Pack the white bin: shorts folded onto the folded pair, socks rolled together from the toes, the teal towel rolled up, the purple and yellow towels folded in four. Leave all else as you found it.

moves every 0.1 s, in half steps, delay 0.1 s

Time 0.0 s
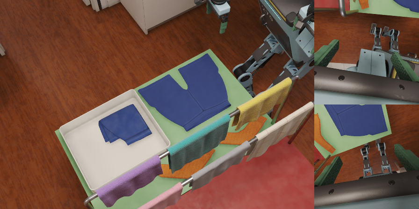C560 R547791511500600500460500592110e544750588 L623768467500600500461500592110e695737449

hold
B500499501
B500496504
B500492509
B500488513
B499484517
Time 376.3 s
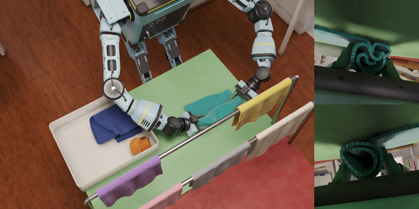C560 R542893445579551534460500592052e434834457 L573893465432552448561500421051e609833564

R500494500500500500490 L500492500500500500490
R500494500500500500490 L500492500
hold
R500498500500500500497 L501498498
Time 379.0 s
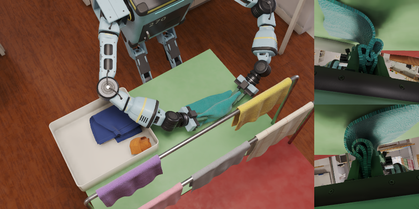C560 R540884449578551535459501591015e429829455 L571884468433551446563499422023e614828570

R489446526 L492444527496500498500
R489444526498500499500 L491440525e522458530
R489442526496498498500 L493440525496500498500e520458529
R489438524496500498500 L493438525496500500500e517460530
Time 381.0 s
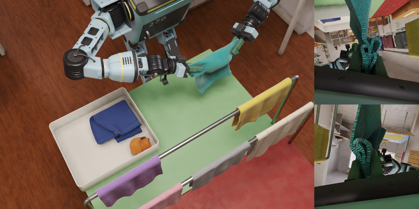C560 R532817473590538520464543583014e406782455 L563817493441538428558457431018e624794604

R499490502478500490500 L502488505481500485500
R498492504474500489500e485550495 L500490504477502483500e497500507
R499490502470498484500e483574494 L500490504471502481504e499506517
R499488502468498483500e488578497 L502486505469502477500
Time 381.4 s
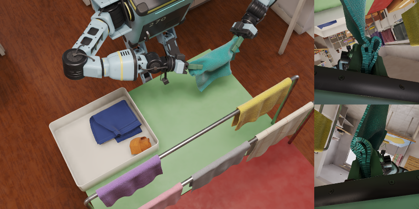C560 R532815474593534515467559574014e405784455 L563815494445533423552442437018e624794606

R499486502465498484500e491570500 L499486506469502477500
R498490504465498484500e490566502 L499490506470502478500
R500490504466498483500e494560504 L500488504470502478500
R500490504466498483500e498556505 L500488504471502476500
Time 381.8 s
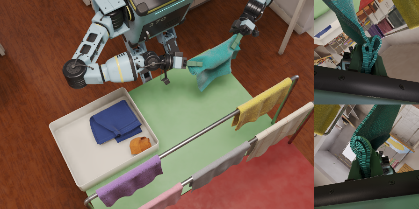C560 R532813475596525509475579556014e403800455 L564813495449524418540421453017e624795610

R499492502465498484500e497554507 L498492504471502476500
R501492503467498485500e499554508 L499492502469500477500
R501492503467498485500e500548509 L499494502470500478504
R500494500465498484500 L502494501469500475500
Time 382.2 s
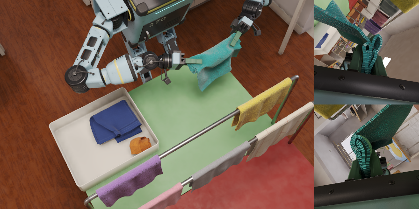C560 R532811476599515505485593534014e402811456 L563811495451514414524407471017e624799612

R500494500465498484500 L502494501469502475500
R500496500467498485500 L502496501471502476500
R500496500467498485500 L502496501471500476500
R500496500476498489500 L502496501479500484500
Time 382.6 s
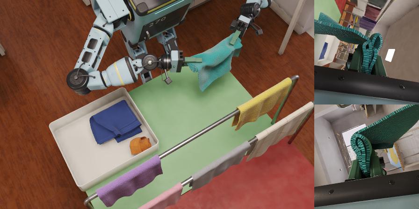C560 R532810476600504503495600509013e402818458 L563809495452504412507401492017e623807613

hold
hold
hold
hold
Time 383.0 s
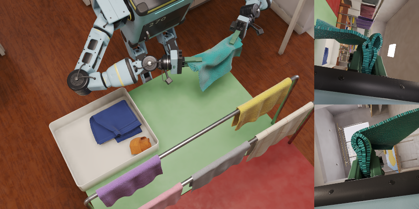C560 R532809476600500504500600499013e402820459 L564809495452499412500400501016e622811614

hold
L500500500
R499498497491500496500 L498498499493500492500
R497494497477500488500 L499496497481502483500
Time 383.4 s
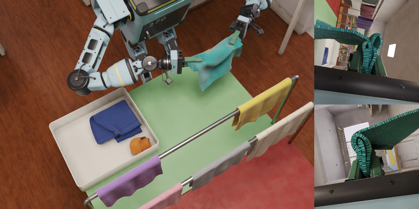C560 R532809476600500504500600498013e402820459 L564809495452499412499400502016e622811614

R497494497470500484500 L501496498473502477500
R498494499467500485504 L501496498471500476500
R500494500465500484500 L503496499471500476500
R500494500465498484500 L502496501471502476500
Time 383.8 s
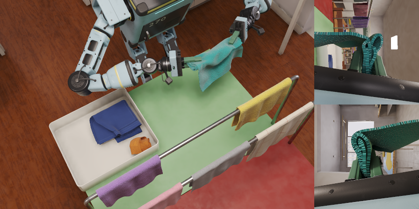C560 R531808475599490505511596475013e401825460 L563808495450491414483404520016e621817613

R498496499467498485500 L499496502471502476500
R498496499467500485500 L500494500471500476504
R500494500467500485500 L502496501473500477500e493528497
R500494500466500487500 L502496501473500477500
